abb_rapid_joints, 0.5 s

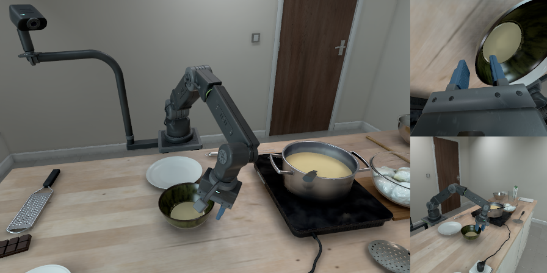R joints -14 49 67 -12 76 -131, 531 48 60, -14 -25 -96, -48 -83 29, 42. Camera 1042 -46 546, -88 14 -46, 17 99 -2
MoveAbsJ [-14.4,48.5,67.4,-12.2,76.4,-131.3], vmax, fine, tool0;
g_MoveTo 42.4;

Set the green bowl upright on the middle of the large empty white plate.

MoveAbsJ [-14.2,48.6,68.9,-12.3,74.7,-131.2], vmax, fine, tool0;
